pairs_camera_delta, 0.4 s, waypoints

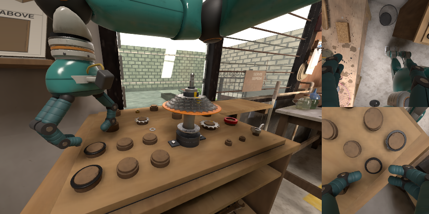R -147 61 232, 0 96 27, -44 24 -87, 48, tips 0 -34 133, 12 31 130, -12 31 131. L -419 -147 -147, 0 96 27, 87 -14 48, 126, tips 0 75 145, 12 -74 147, -12 -74 147. Base. Head -30 16. Camera 179, 0 -96 -27

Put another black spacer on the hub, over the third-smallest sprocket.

R: position x=+2 y=+15 z=+6 rotation rx=+0.0 ry=-0.6 rz=+0.0 grip=-1 thumb thumb_x=+0 thumb_y=+2 thumb_z=-3 index index_x=+0 index_y=+0 index_z=+0 middle middle_x=+0 middle_y=+0 middle_z=+0 | base forward=+0 left=+0 turn_left=+0.0
